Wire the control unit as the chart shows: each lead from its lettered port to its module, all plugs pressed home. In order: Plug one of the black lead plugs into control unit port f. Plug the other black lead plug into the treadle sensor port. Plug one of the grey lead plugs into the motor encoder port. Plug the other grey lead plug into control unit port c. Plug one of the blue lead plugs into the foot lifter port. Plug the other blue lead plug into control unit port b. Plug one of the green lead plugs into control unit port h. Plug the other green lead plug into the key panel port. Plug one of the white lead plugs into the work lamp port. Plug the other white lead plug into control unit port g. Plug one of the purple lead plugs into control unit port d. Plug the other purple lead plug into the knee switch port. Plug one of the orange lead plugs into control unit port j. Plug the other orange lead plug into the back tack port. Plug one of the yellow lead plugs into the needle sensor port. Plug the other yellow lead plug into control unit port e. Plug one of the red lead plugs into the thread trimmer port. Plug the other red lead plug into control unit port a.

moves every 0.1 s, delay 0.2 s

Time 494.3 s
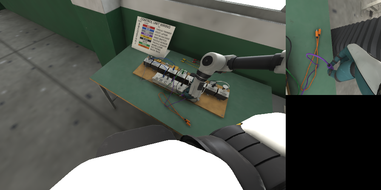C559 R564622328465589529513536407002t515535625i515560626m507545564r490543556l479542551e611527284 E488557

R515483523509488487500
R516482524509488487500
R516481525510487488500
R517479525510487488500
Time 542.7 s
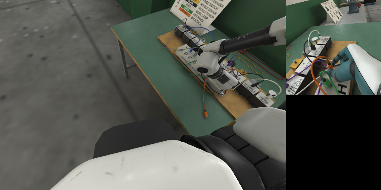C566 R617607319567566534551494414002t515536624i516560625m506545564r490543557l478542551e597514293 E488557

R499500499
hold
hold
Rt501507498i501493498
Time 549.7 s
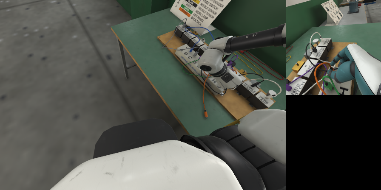C566 R619603319566566535551495414001t515535625i516558626m506543574r490540566l479539559e601514287 E488557

Rt500506498i501494498
Rt501515495i502485494m500500498r500501498l500500498
Rt502523491i504478490m500500497r500500497
Rt503524490i505476489m500500497l501500497
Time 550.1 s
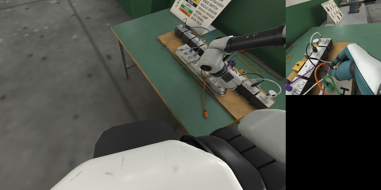C566 R619603319566566535551495414000t515537625i516555626m506543574r490540566l479539559e602514287 E488557

Rm500500497r500500497
Rt502523491m500500497r500500497l501500497
Rm500500497r500500497
R499500499m500500497r500500497l500500498
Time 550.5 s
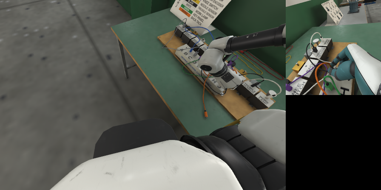C566 R619603319566566535551495414000t515539624i516554626m506544569r490540562l480539556e602514287 E488557

R499503499m500500497r500500497l500500498
R499505498
R499507498m500500497r499501498l500501498
R499507499
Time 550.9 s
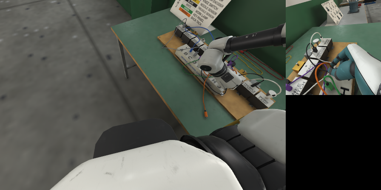C566 R619603319566566535551495414000t516539624i516554626m506544566r491540559l479539553e601514288 E488557

R499507499
R500507499m500501499r500501499l500501499
R500506499
R500506499
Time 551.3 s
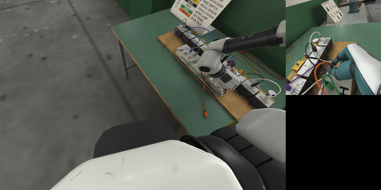C566 R619605319567566535551495414000t517539625i516554626m507544564r490541557l479540552e600514290 E488557

R500507499m500501499r500501499l500501500
R500508499
R500509499
hold
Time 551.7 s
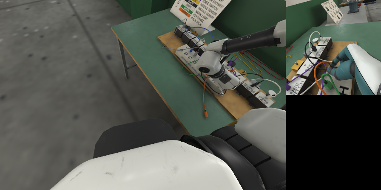C566 R619605319567565535551495414000t518539625i516554626m507545563r490542556l478541551e599514291 E488557

R501509499
hold
hold
R500502499t499523491i504477490r500501500
R500496499t498515494i503485494m500500502r500500501l500499501
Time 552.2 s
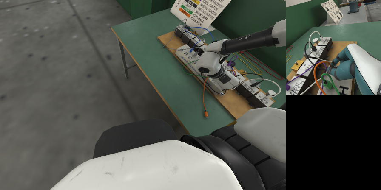C566 R619606320567565535551494414000t519538625i516554626m507545563r490542556l478542551e600515292 E488557

R501495499t497501498i500500498m500498507r500499506l501498505
R500495499t498490499i498513500m500498509
R499495498t499489500i498513500m500500506r500498508l501498506
R498495498t499489500i498512500m500501504r500499505l500499504
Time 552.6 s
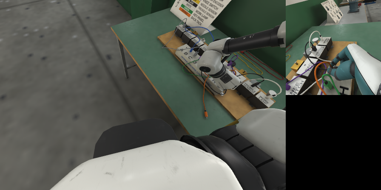C566 R619605319566567535551495414000t516537624i517555625m507544567r490541560l479540554e601514288 E488557

R496493497t499495501i499504500m500500502r500499503l500500503
R493491496t500499500m500499503r500500501
R491489495
R492488495i500499500
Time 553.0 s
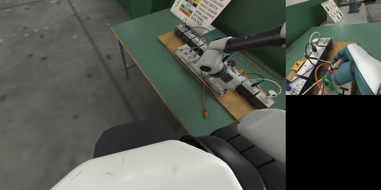C566 R618603318566566535551495414015t515526624i515567625m507544573r490540566l479539559e601514287 E488557

R494491496
hold
R499498499
hold
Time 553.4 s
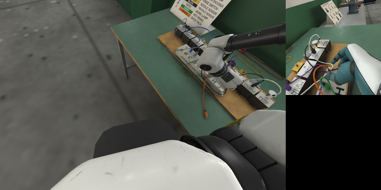C566 R615600317566566535551495414013t515527624i515566626m507543574r490540566l479539559e602512286 E488557

hold
R492491496t500504500i501494500
R483483492498499501500
R476481487494497504500t500504500i500494500
R475485483489496506500t500503500i500494500
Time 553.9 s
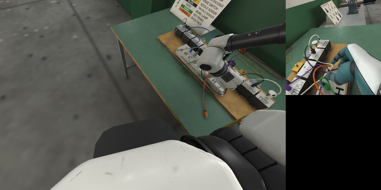C566 R614598316566567535551495414010t515529624i516564626m507543574r490540566l479539559e600510285 E488557

R478493481486495507500t500503500
R483501482484494508500t500503501
R487507484484494509500t499504500
R489510485484493509500t500504500
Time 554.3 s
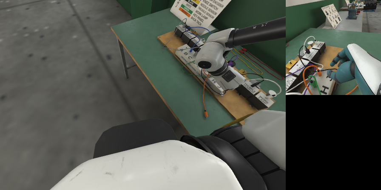C566 R604594310558577528557486419002t515533624i516557626m507543574r490540566l479539559e600506284 E488557

R490512486484493509500t500504499i501496499m500500499
R490513486483493510500t500501500i500499500m499500500
R491514486484494510500t500501500
R492515486484493510500
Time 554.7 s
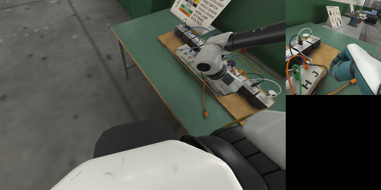C566 R600599304545588514567477429000t515537624i516555625m507543574r490540566l479539559e602509283 E488557

R493515486485493510500i500501500
R493515487485493511500
R493514487486494512500
R493513487485494512500
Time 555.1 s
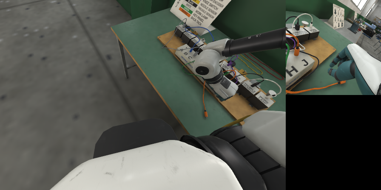C566 R596606298532595497577473442000t515538624i516555626m506543574r490540566l479539559e604513283 E488557

R493508488486493512500
R493502490486493512500
R495498491486494512500
R497497491485494511500
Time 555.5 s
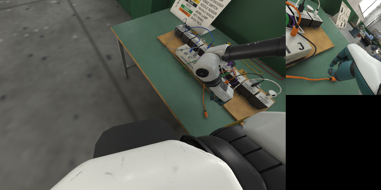C566 R593611292514596477587477456000t515538624i516556626m506543574r490540566l479539559e609518280 E488557

R498499491485493511500
R497501490485493511500
R497503489486493511500
R497504488486493511500
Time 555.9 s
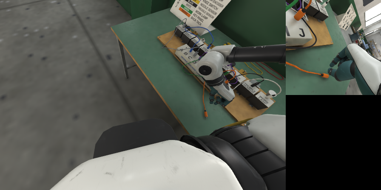C566 R592610288503592460593483467000t515538624i516556626m506543574r490540566l479539559e613524275 E488557

R497506488486494511500
R497507488486494511500
R497509489488494509500
R498510491490495508500
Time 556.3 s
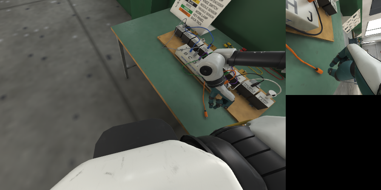C566 R591613283494582443597492479000t515538624i516556626m506543574r490540566l479539559e615528274 E488557

R499511494493497505500
R499510496496499503500
R499506498
hold
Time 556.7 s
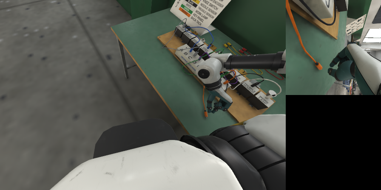C566 R590617279490572432599500485000t515538624i516556626m506543574r490540566l479539559e612527279 E488557

R499499499500500500500
hold
hold
Rt500492500i499508500
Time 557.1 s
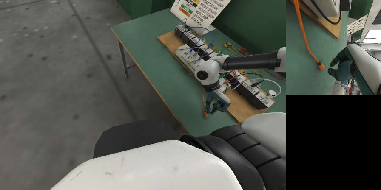C566 R590618279490572431599500485000t515538624i516556626m506543574r490540566l479539559e611526280 E488557

hold
hold
hold
hold
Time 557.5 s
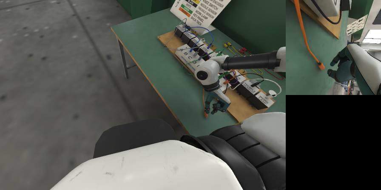C566 R590618279490572431599500485007t515531624i516562625m506544574r490540566l479539559e611526280 E488557

hold
R499501499500498499500
R499505499500496499500
R499509499500495500500
R499512499500496500500
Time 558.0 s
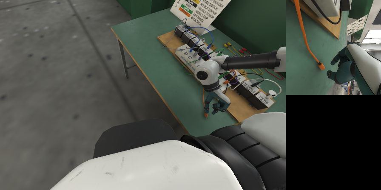C566 R590619279491572431599499487008t515530624i515563625m506544574r490540566l479539559e609525283 E488557

R499513499501497500500
R499511499
R499508499
R499505499500500500500
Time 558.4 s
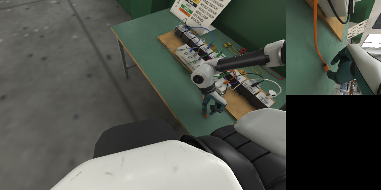C566 R590624279495572431600499492008t515530624i515563625m506544574r490540566l479539559e604524290 E488557

R499503500
hold
hold
hold
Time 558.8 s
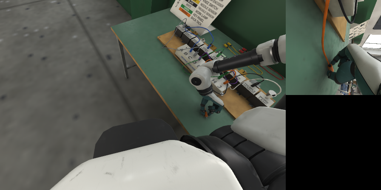C566 R590626279495572431600499492008t515530624i515563625m506544574r490540566l479539559e601524293 E488557

Rt501505500i501495500
hold
R499500499i501494500
Rt500504500i501492499
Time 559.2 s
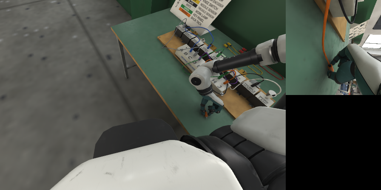C566 R590626279495572431600499492004t515534624i515562626m506543574r490540566l479539559e602524293 E488557

Rt500504500i501492499
Rt500501500i501494499
Rt501506498i502489497m500500499r500500499l500500499
Rt502512495i503483493m501500497r500500497l500500497
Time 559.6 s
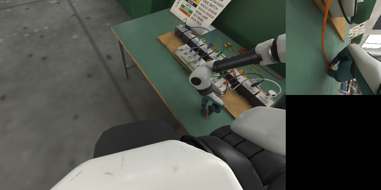C566 R590626279496572431600499492002t515535625i515561627m506543574r490540566l479539559e601524293 E488557

Rt502516494i504479492l501500497
Rm500500497r500500497
Rm500500497r500500497l501501498
Rm500500497l500500498
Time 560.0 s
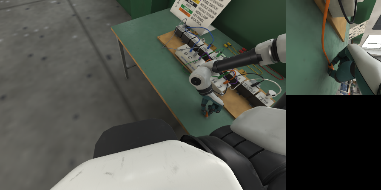C566 R590626279496572431600499492000t515536624i516559626m507544571r490540563l479539557e601524293 E488557

Rm500500497r500500497l500500498
Rm500500497r500500497l500500498
hold
Rm500500497r500501498l500501498
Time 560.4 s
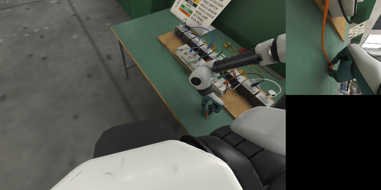C566 R590626279496572430600499492000t515536624i516559626m506544567r491540559l479540554e601524293 E488557

hold
Rm500500497r499501498l500501498
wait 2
R499500499t502515495m500501499r500502499l500501500
R499499499
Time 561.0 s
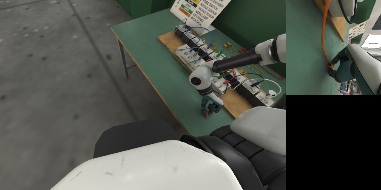C566 R590626279496572430600499492000t515536624i516559626m507544563r490541556l478541551e601524293 E488557

hold
R499497500
R500490502501501500500
R501481505502502498500t502513496i501484494
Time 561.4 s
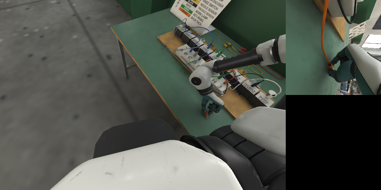C566 R590626279495572431600499492001t515536624i517559626m507545563r490543556l478542551e602524292 E488557

R503471512506504494500t502508497i500489496
R504465519509506490500t502508498i501490497
R505464524511508488500t502510497i502489496
R506467525512509487500t501513496i502487496
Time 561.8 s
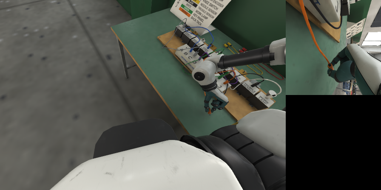C566 R592616284497577436599493487002t516534624i516558626m507545563r490543556l478542551e607521285 E488557

R506469526512510487500t501515495i502486495
R506471525513510488500t501516495i502484495
R506472524513510488500t501511497i502489497
R506473522513510488500t501508498i502491498
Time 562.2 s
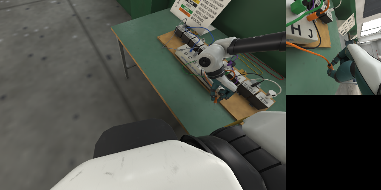C566 R595605296504587450594480471002t516535624i516558626m507545563r490543556l478542551e605514282 E488557

R507474522513510488500m500500501
R507475521514509488500i501491497r500500501
R507476521514509488500
R507477520514509489500
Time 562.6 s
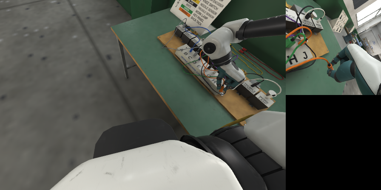C566 R598595306513593466584472454002t516534625i516558627m507545563r490543556l478542551e602508282 E488557

R508479519514510489500
R510481519515510489500
R513484518515509489500
R517488517515508489500
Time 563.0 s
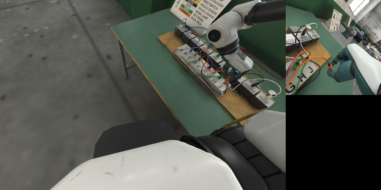C566 R602587314524595482572470438002t516534625i516558626m507545564r490543557l478542551e599503282 E488557

R522495515514508489500
R527502514514509488500
R533510511514509488500
R537516508513509487500
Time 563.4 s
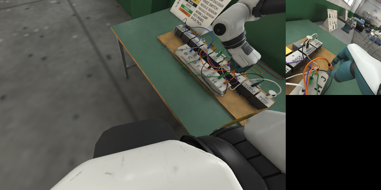C566 R612585322538593497560474424002t516534625i516558626m507545564r490543557l478542551e599504282 E488557

R537519506513510488500
R534516505513510488500t500511497i502490497
R529511505513511489500t500513496i502488496r500500499
R523506507513511490500t500514495i502487495m500500499
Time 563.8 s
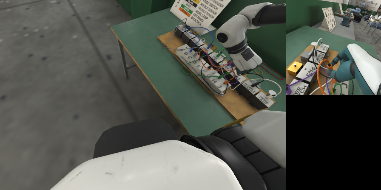C566 R627592326553584507544480413002t516534625i516558626m507545564r490543557l478542551e603512284 E488557

R518503509514511490500t501516494i502485494
R514504510513511491500t501510497i501490497r500501499
R510510509512510493500t501507498r500501500
R507516508510507494500m500500501
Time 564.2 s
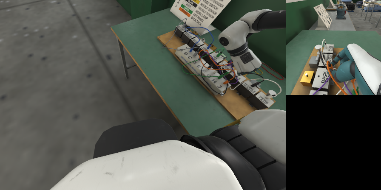C566 R636595330566574512527492404002t515535624i516558626m507545563r490543556l478542551e601514288 E488557

R503519505507504496500t501508498r500500501
R501518502t501511497i502488496
R499511500501501500500t501509498i502490497
hold
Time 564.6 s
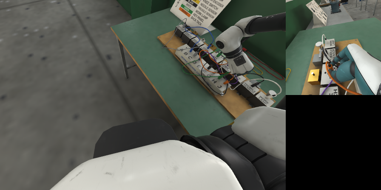C566 R638602332571569514520500402003t515534625i516558626m507545564r490543557l478542551e597518294 E488557

R499499498t501510497i502489496
Rt502512497i502487496
Rt502514496i502486495m500500499r499500499
Rt502516495i502484494
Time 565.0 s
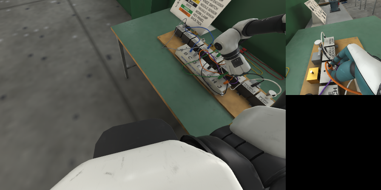C566 R638603333571569514519500402002t514534625i516557626m507545564r490543557l478542551e597519295 E488557

R502499499501500500500t502518494i502482493
R507500500t502519493i503481492
R513501500502500500500
R515501501502500500500
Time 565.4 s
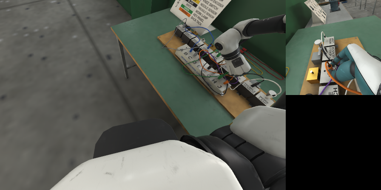C566 R640603333570570514520501402002t514534625i516557626m507545563r489543556l478542551e598519294 E488557

R514501501t502516495i503484494
R510501500501500500500t502511497i502489496
R506501499t502510497i502490497
R503501499
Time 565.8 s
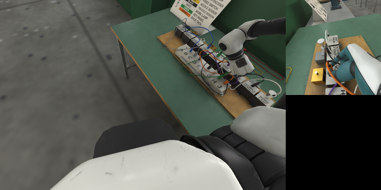C566 R645605333570570515519502402002t514534625i516557626m507545563r489543556l478542551e599521293 E488557

R501501499m500500501
R500501499r500500501
R500501499500500501500
hold
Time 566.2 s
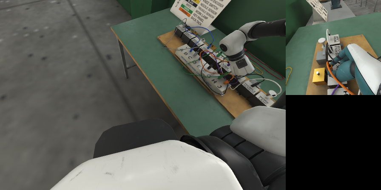C566 R646606334570570516519503402002t514534625i516557626m507545564r490543557l478542551e599522294 E488557

R499500499
R499500499
hold
Ri501489496
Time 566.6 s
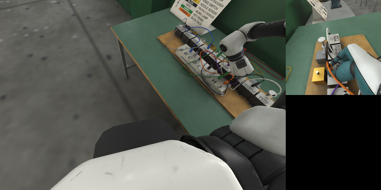C566 R646607334569571516519503402002t514534625i516557626m507545564r490543557l478542551e599523294 E488557

Rt501512497i501487496r500500499
Rt501511497i501489496
Rt501512497i502487496m500500499
Rt502515495i503485494
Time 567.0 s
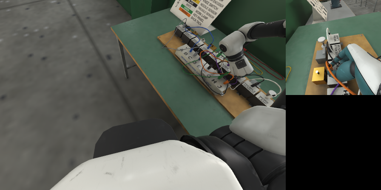C566 R646607334569571516519503402002t514534625i516557626m507545564r490543556l478542551e599523294 E488557

R499500498t502517495i503483494
R500501498t502519494i503482493
Rt502517495i502484494
Rt502518494i503482493
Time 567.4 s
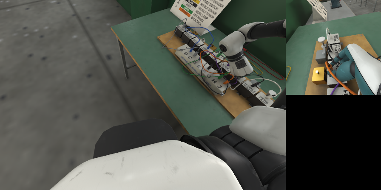C566 R646607334569571516519503402002t514534625i516557626m507545563r490543556l478542551e599523295 E488557

Rt502519493i503481492
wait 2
R499501498
hold
R499501498
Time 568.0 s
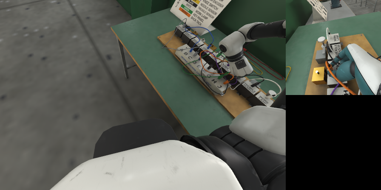C566 R646607334569571516519503402002t514534625i516556626m507545563r490543556l478542551e599523295 E488557

R499502498
R499503498
R499504498
R500505499
